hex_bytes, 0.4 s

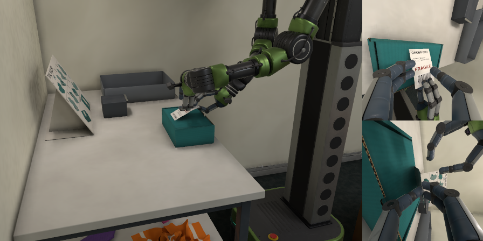R 61 450 1287, -95 20 -25, -20 -98 -5, 0, tips 0 -7 144, 12 5 146, -12 6 146. L 5 417 1224, -21 80 57, -21 -60 77, 29, tips 0 24 145, 12 -23 146, -12 -23 147. Base. Camera 1375, 0 38 93, 100 0 0

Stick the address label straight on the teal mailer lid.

8017697F3B877FB804FFF8008008008008008008008008007E78809227FD7EB814C30800800800800800800800800800800800800
